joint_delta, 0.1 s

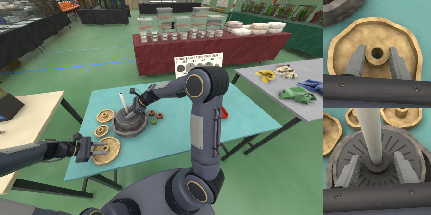R joints -21 34 -15 97 52 46 74, 516 5 102, 17 75 -64, 97 -23 0, 52. L joints 19 24 -3 116 34 58 45, 377 170 26, -1 -77 -64, -100 1 0, 35. Torso joints 393. Base. Head -21 47. Camera 47 -28 607, 63 -25 -73, -37 -93 0

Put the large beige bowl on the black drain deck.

R500500499499499501501500 L500497500500499502502491 B500500500
